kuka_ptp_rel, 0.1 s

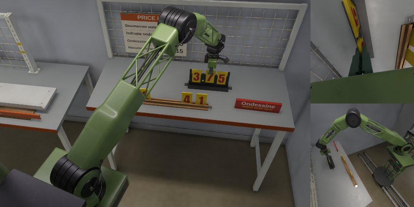R joints 14 62 71 0 47 -117, 1029 -234 104, 0 0 -100, -97 -24 0, 4. Torso joints 816. Base. Camera -256 -492 1239, 61 31 -73, 40 -91 -5

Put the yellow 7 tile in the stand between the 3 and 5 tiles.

PTP_REL {A1 0.00, A2 0.10, A3 -0.04, A4 0.00, A5 -0.06, A6 0.00}
GRIP(0.2)
